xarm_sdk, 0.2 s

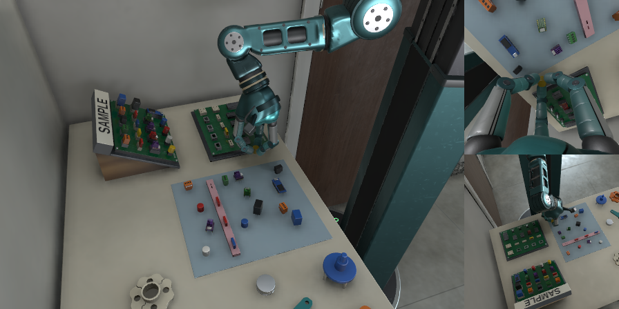R 258 65 834, 0 1 -100, 75 -66 -1, 10, tips 0 -12 152, 12 7 152, -12 7 152. Base. Camera 274 686 1370, 5 -74 -67, -100 -6 0
arm.set_servo_cartesian([258.4, 65.1, 834.1, -179.6, -0.5, 49.0])
arm.set_gripper_position(57)
arm.move_thumb(0.0, -12.3, 151.8)
arm.move_index(11.6, 6.7, 151.7)
arm.move_middle(-12.0, 6.9, 151.8)
base.move(0.0, 0.0, 0.0)

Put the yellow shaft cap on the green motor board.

arm.set_servo_cartesian([255.3, 13.0, 834.1, -179.8, 0.0, 30.5])
arm.set_gripper_position(0)
arm.move_thumb(0.0, -4.4, 148.4)
arm.move_index(1.4, 1.2, 146.4)
arm.move_middle(-1.6, 1.3, 146.4)
base.move(0.1, 0.0, 0.0)
